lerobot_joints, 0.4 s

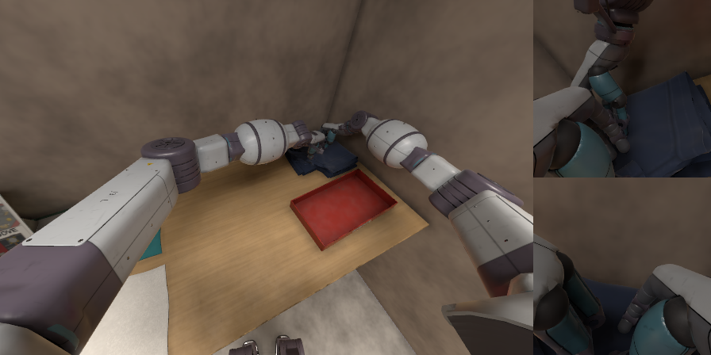R joints 67 44 -53 59 87 -46 -8, 875 -380 59, -3 32 -95, 98 20 3, 13, tips 23 35 153, 23 83 155, 9 54 91. L joints 86 1 -94 63 48 -34 36, 795 -320 78, 13 -14 -98, -70 69 -19, 32, tips 21 -32 154, 30 -85 155, 6 -84 154. Torso joints 527. Base. Camera 155 -9 698, 64 -7 -77, -12 -99 0
{"right_j1.pos": 67.3, "right_j2.pos": 43.7, "right_j3.pos": -52.6, "right_j4.pos": 58.9, "right_j5.pos": 86.7, "right_j6.pos": -46.0, "right_j7.pos": -8.4, "right_grip.pos": 11, "right_thumb_x.pos": 22.6, "right_thumb_y.pos": 34.6, "right_thumb_z.pos": 153.0, "right_index_x.pos": 23.0, "right_index_y.pos": 83.2, "right_index_z.pos": 154.9, "right_middle_x.pos": 8.7, "right_middle_y.pos": 53.8, "right_middle_z.pos": 91.2, "left_j1.pos": 86.3, "left_j2.pos": 0.5, "left_j3.pos": -93.8, "left_j4.pos": 63.0, "left_j5.pos": 48.2, "left_j6.pos": -34.3, "left_j7.pos": 35.9, "left_grip.pos": 27, "left_thumb_x.pos": 21.3, "left_thumb_y.pos": -32.1, "left_thumb_z.pos": 153.5, "left_index_x.pos": 29.9, "left_index_y.pos": -84.6, "left_index_z.pos": 154.9, "left_middle_x.pos": 5.8, "left_middle_y.pos": -84.1, "left_middle_z.pos": 154.0, "t1.pos": 526.9, "forward.pos": 0.0, "left.pos": 0.0, "turn_left.pos": 0.0}

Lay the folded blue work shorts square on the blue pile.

{"right_j1.pos": 67.1, "right_j2.pos": 43.5, "right_j3.pos": -52.6, "right_j4.pos": 58.6, "right_j5.pos": 86.8, "right_j6.pos": -45.8, "right_j7.pos": -8.8, "right_grip.pos": 11, "right_thumb_x.pos": 21.6, "right_thumb_y.pos": 34.7, "right_thumb_z.pos": 153.0, "right_index_x.pos": 22.9, "right_index_y.pos": 83.0, "right_index_z.pos": 154.9, "right_middle_x.pos": 8.7, "right_middle_y.pos": 53.9, "right_middle_z.pos": 91.4, "left_j1.pos": 85.8, "left_j2.pos": 0.0, "left_j3.pos": -94.1, "left_j4.pos": 61.8, "left_j5.pos": 48.0, "left_j6.pos": -33.9, "left_j7.pos": 35.4, "left_grip.pos": 26, "left_thumb_x.pos": 21.5, "left_thumb_y.pos": -32.1, "left_thumb_z.pos": 153.6, "left_index_x.pos": 29.9, "left_index_y.pos": -84.6, "left_index_z.pos": 154.9, "left_middle_x.pos": 5.7, "left_middle_y.pos": -84.8, "left_middle_z.pos": 154.1, "t1.pos": 526.6, "forward.pos": -0.1, "left.pos": -0.1, "turn_left.pos": 0.0}
